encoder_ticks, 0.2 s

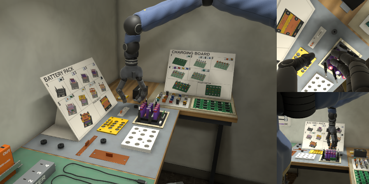R joints 112 44 -126 99 -68 12 -70, 787 -350 899, -1 -1 -100, -84 -55 1, 49, tips 0 -37 177, 15 34 178, -15 35 178. Torso joints 663. Base. Camera 459 615 1320, 27 -90 -35, -96 -30 1
3325,2544,615,3177,1269,2186,1247,49,0,-37,177,15,34,178,-15,35,178,663,0,0,2048

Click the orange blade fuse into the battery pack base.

3323,2523,602,3145,1291,2194,1070,49,0,-37,177,15,35,178,-15,35,178,663,0,0,2048
